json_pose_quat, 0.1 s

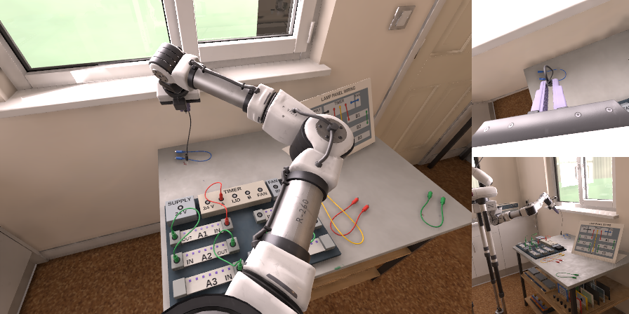R 878 -34 303, 57 -9 -82, -14 -99 0, 11. Base. Camera 249 -23 659, 70 -20 -69, -28 -96 0
{"arm": {"position": [0.878, -0.034, 0.303], "rotation": [0.023, 0.951, -0.068, 0.302], "gripper": 0.011}, "base": [0.000, 0.000, 0.000]}

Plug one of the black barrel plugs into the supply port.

{"arm": {"position": [0.875, -0.028, 0.281], "rotation": [0.064, 0.933, -0.197, 0.296], "gripper": 0.000}}
